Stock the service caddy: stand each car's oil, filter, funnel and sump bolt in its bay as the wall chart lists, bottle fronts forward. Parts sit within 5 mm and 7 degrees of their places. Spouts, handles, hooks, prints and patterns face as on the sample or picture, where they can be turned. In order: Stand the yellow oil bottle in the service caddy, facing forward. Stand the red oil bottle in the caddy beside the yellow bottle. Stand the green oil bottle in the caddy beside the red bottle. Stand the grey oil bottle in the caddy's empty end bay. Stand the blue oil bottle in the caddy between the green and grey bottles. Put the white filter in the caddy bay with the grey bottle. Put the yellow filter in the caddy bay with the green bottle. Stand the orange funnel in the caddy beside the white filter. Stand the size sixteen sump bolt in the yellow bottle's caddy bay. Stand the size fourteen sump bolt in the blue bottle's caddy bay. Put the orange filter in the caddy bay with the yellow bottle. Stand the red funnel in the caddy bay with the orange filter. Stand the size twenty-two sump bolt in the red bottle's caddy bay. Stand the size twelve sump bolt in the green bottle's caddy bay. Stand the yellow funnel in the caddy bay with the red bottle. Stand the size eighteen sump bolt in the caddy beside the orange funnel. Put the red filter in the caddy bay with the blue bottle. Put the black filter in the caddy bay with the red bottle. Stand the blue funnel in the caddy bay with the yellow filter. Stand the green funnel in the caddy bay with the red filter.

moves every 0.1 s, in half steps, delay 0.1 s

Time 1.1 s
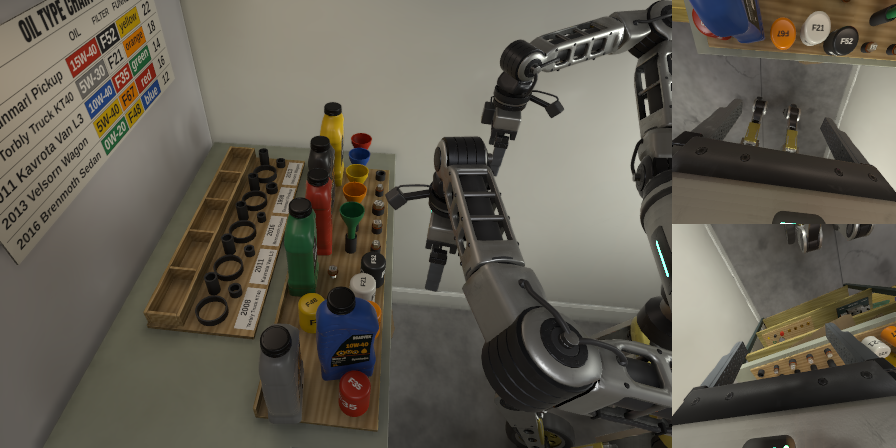C544 R586640447500600500471500404110e656578466 L543644375500600500529500596110e548600304

hold
R500496500 L500496500
R500484500e500484500 L500484500e500484500
R500468500e500468500 L500470500e500468500
R500456500e500458500 L500458500e500458500
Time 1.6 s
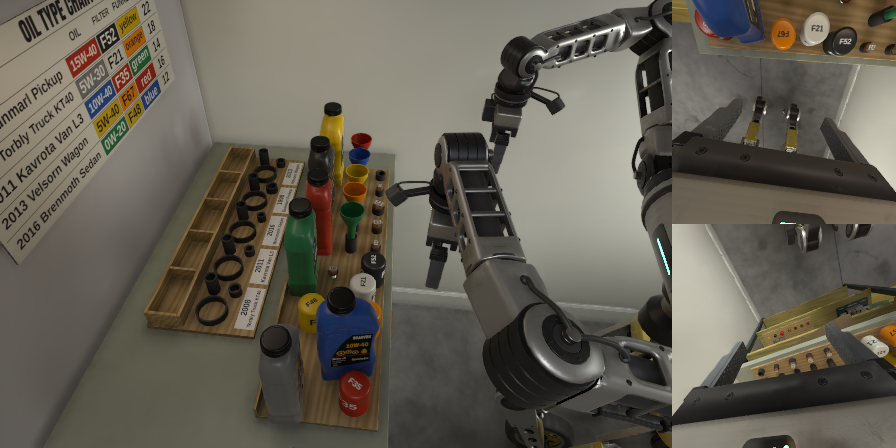C544 R586637447500600500471500404110e656577466 L543641375500600500529500596110e548598304

R500450500e501456498 L500448500e502454501
R500454500e501458498 L500452500e502456501
R500460500e500462500 L500460500e500462500
R500464500e500462500 L500464500e500464500
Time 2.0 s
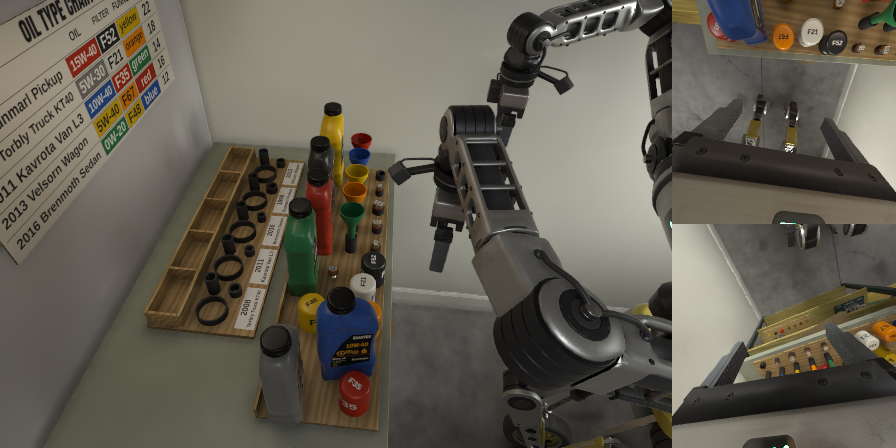C544 R586626447500600500471500404110e656565465 L543630375500600500529500596110e549586304

R500464500e500462500 L500464500e500464500
R500462500e500462500 L500462500e500462500
R500462500e500462500 L500462500e500462500
R500462500e500462500 L500462500e500462500
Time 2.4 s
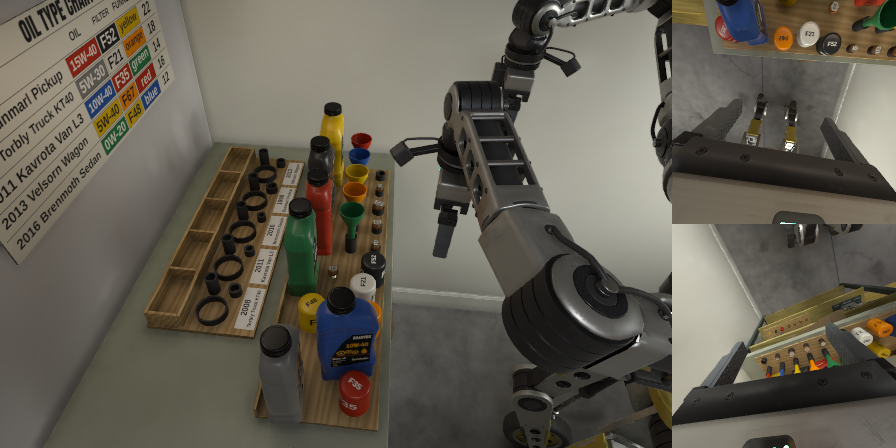C544 R586617447500600500471500404110e656557465 L543621375500600500529500596110e549578304

R500466500e499462502 L500466500e500464500
R500476500e497466503 L500476500e498468499
L500490500
hold
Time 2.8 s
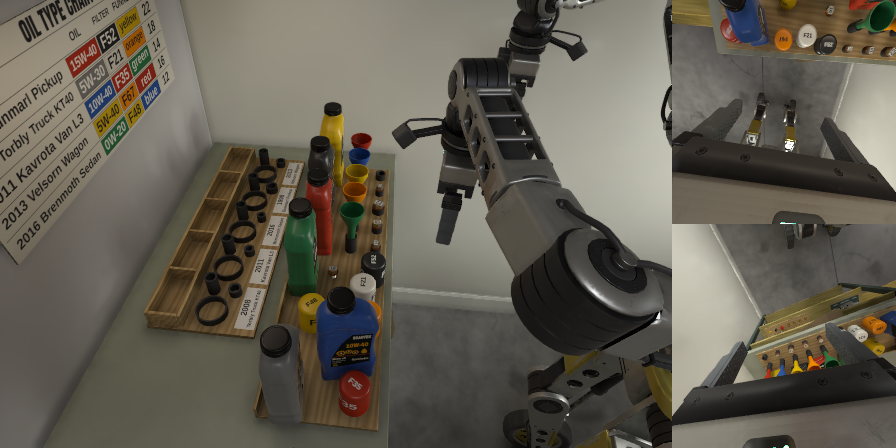C544 R586612447500600500471500404110e656551466 L543616375500600500529500596110e548572304

R500500500
hold
hold
R498492493 L501500490
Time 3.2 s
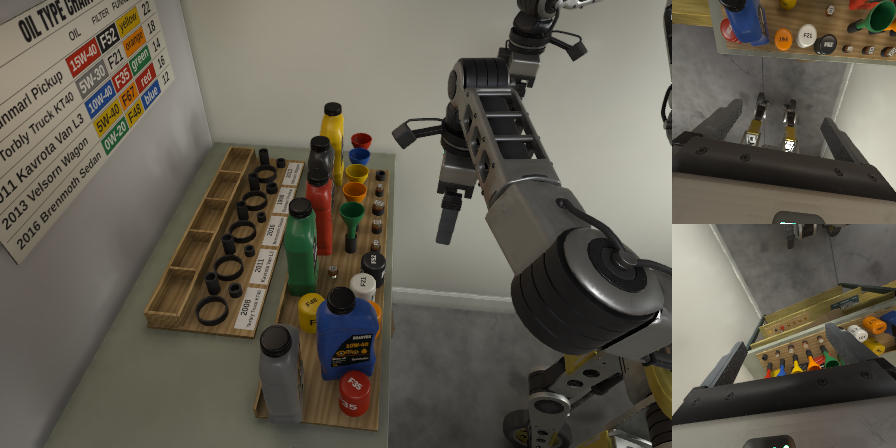C544 R586612447500600500471500404110e656551466 L543616375500600500529500596110e548572304

R495484482 L505500476
R489470466 L509500453
R485460452 L511498432
R482448439 L513498416
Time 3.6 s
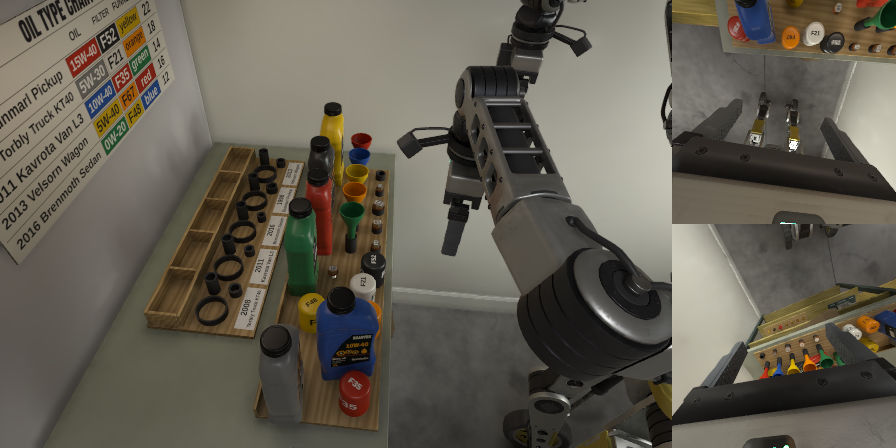C544 R584607442500600500471500404110e654547464 L544616368500600500529500596110e548572298

R480442430e466470474 L517500405
R481446434e462488487 L518500399
R484458448e466490488 L516500399
R488470463e477490487 L516498401
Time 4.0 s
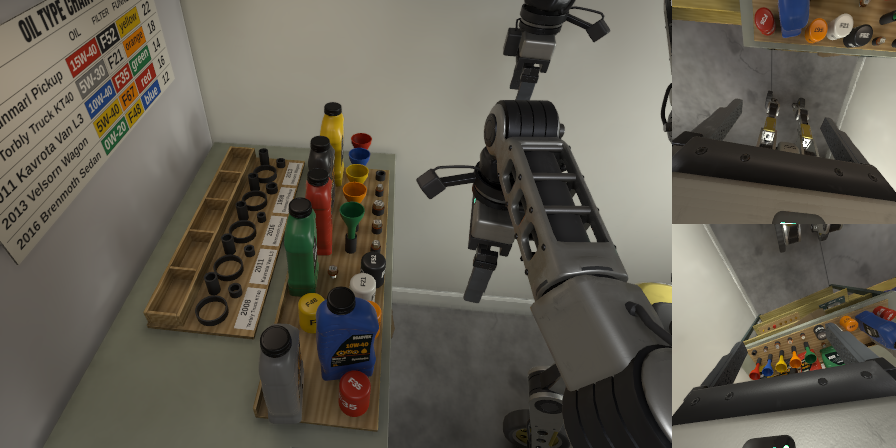C544 R580595427500600501471501404110e647541458 L548616347500600501529500596110e550574278

R492480477e486494492 L517498403
Re492500498 L516500413
R501498498 L513500427
L509500448
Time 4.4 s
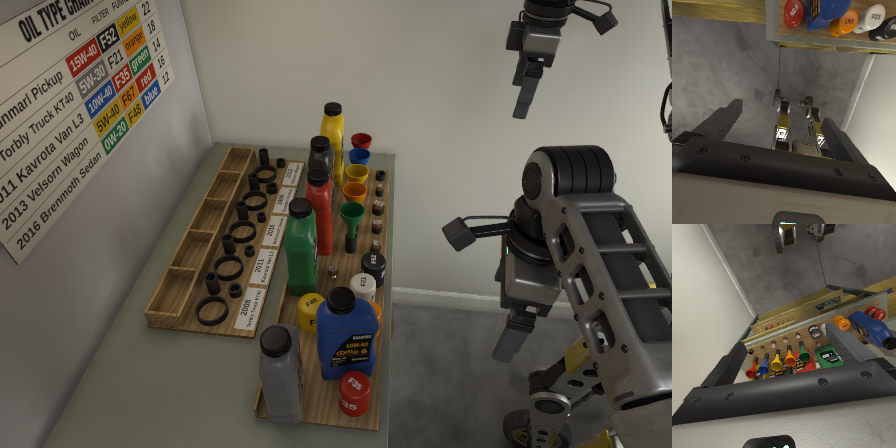C544 R579592423500600500471500404110e643540456 L551616326500600501529500596110e559577258

L504500470
L502500486
hold
hold
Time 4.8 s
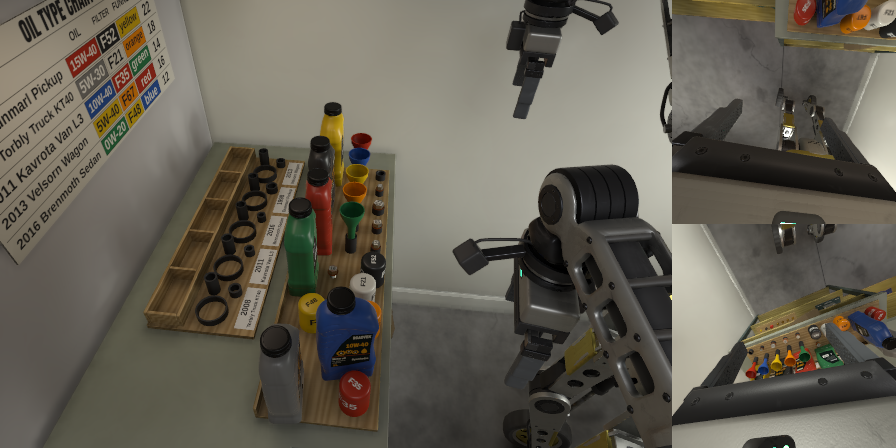C544 R579592423500600500471500404110e643540456 L552616320500600500529500596110e563579251

hold
B500500497
B500500488
B500500475
B500500463
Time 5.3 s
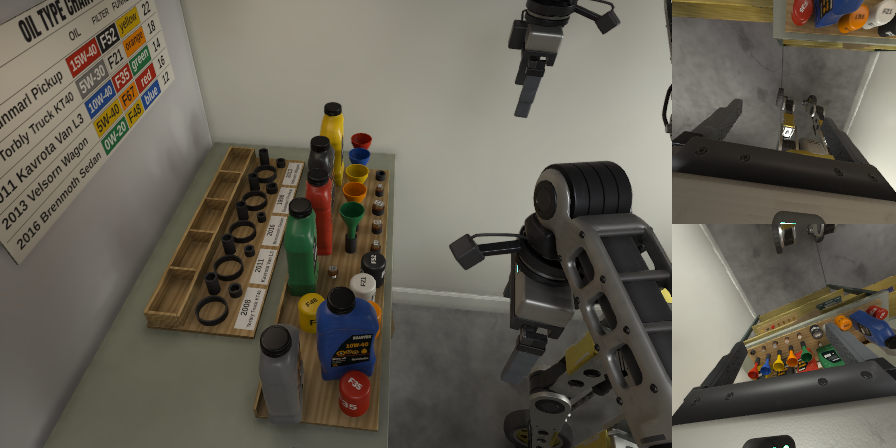C544 R581592424500600500469500405110e645540456 L551616322500600500531500595110e562579252

R501500502 L501500502 B500500452
B500500442
L499500502 B500500435
B500500430
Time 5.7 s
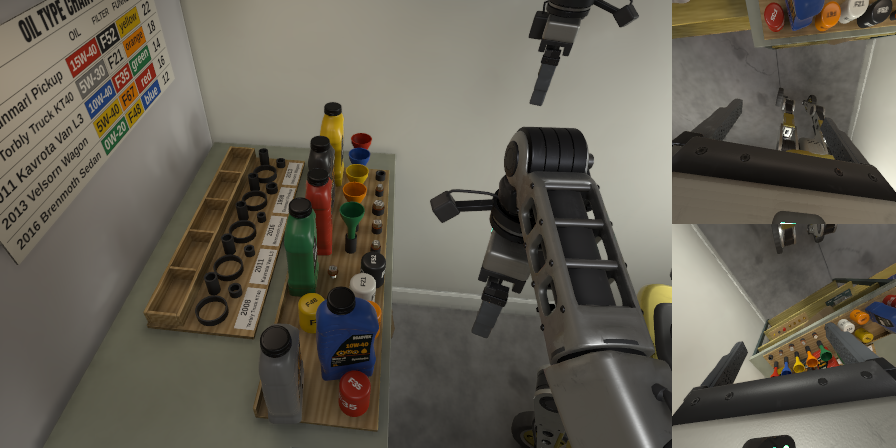C544 R594592434500600500454500411110e660540456 L549616338500600500546500589110e549579266

B500500427
B500500426
B500500428
B500500433
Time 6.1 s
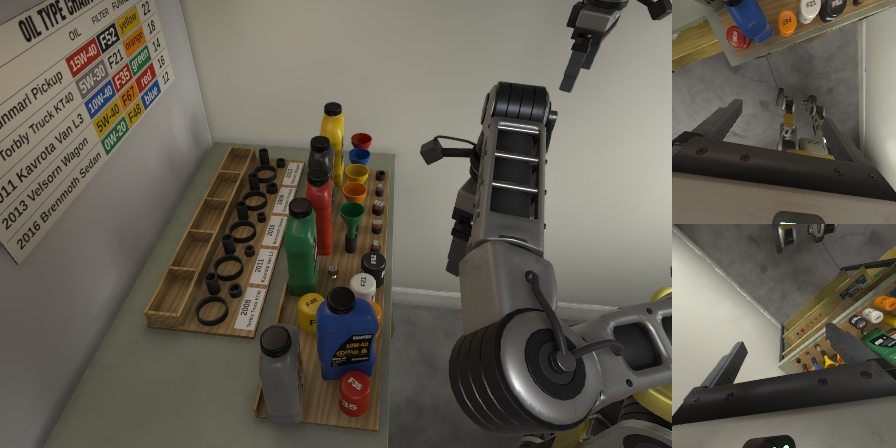C544 R615592444500600500435500424110e684540450 L549616361500600500565500576110e533579290

R500500500 B500500440
B500500448
B500500458
B500500469
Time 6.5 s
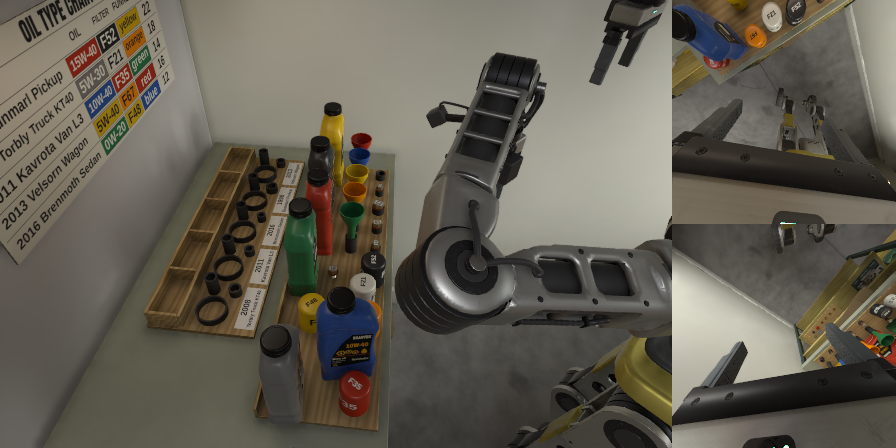C544 R634592449500600500422500438110e706540440 L553616380500600500578500562110e523579316

R498500499 B500500482
L499500498 B502500494
B509500500
B521500501
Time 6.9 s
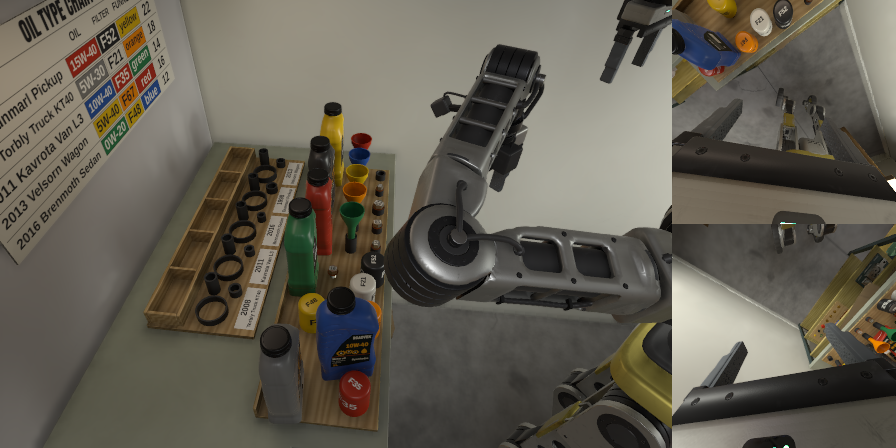C544 R637592449500600500420500440110e708540438 L554616383500600500580500560110e522579321

B535500500
B547500500
B555500500
R498500501 B559500500
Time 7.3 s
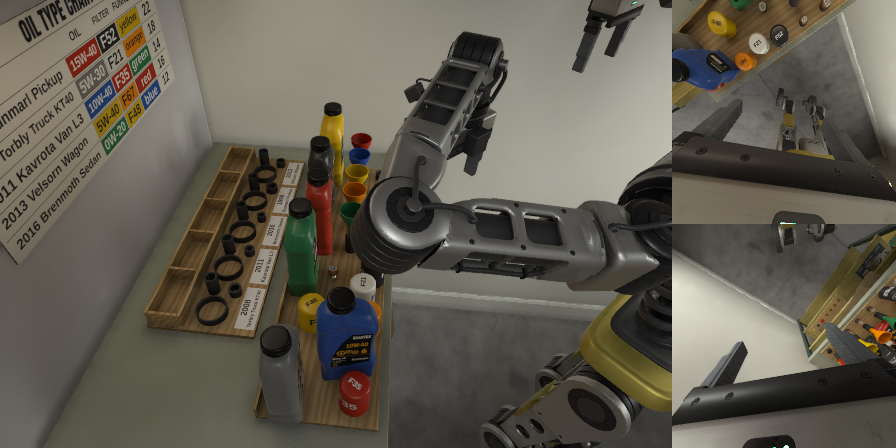C544 R627592463500600500420500440110e700540449 L544616396500600500580500560110e514579331

L500500500 B560500499
B559500499
B554500500
B545500500
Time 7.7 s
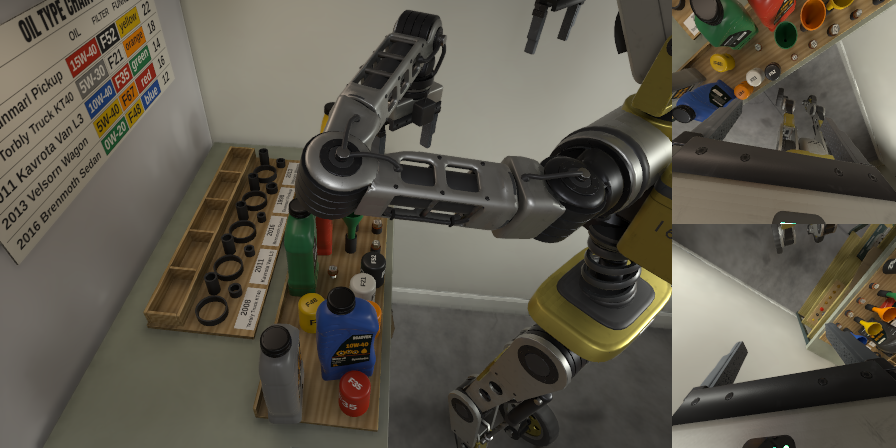C544 R611592484500600500420500440110e684540470 L528616418500600500580500560110e498579353

B535500500
B522500500
B509500500
B501500503
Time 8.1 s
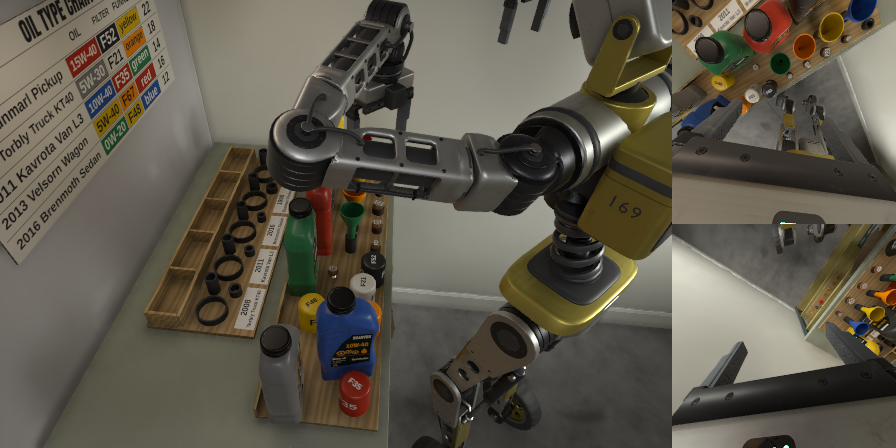C544 R602592496500600500420500440110e674540484 L519616429500600500580500560110e488579366

B499500509
B499500517
B500500524
R498500499 B501500531
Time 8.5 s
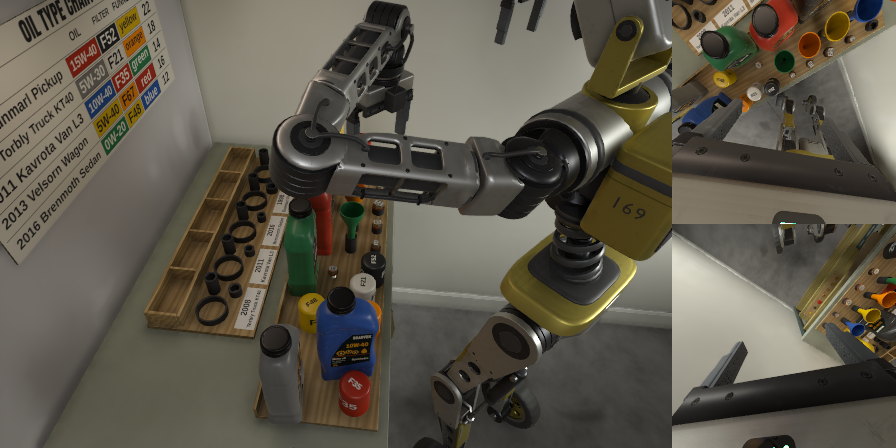C544 R599592495500600500422500437110e672540485 L519616425500600500578500563110e489579363

L501500498 B501500538
B500500544
R498500499 B500500549
B500500555
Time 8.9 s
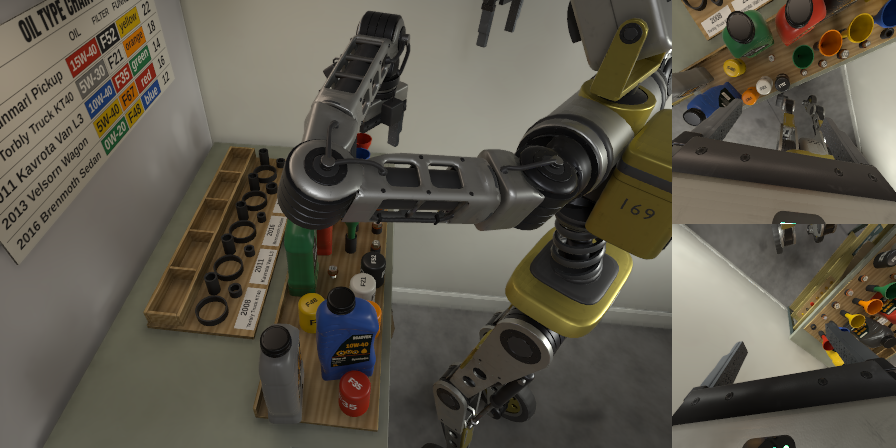C544 R586592492500600500430500428110e660540491 L516616413500600500570500572110e493579349

B500500560
B500500565
L501500498 B500500569
B500500573
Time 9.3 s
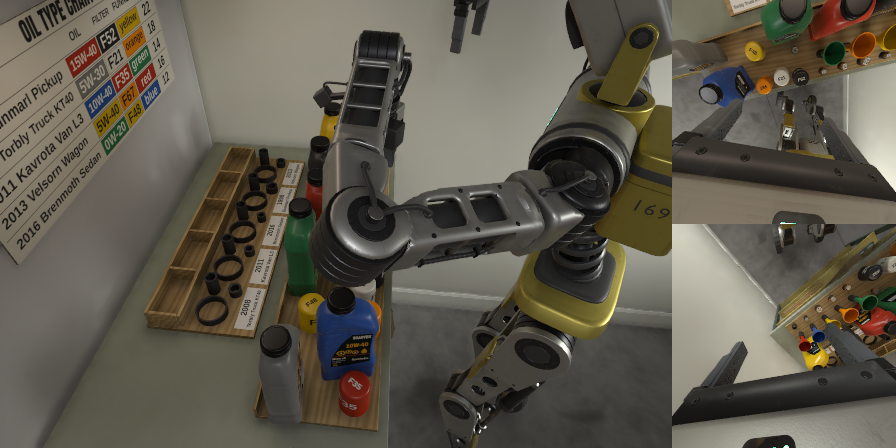C544 R568592485500600500446500416110e642540498 L514616394500600500555500584110e503579327

B500500576
B500500578
B500500580
R500500500 B500500581
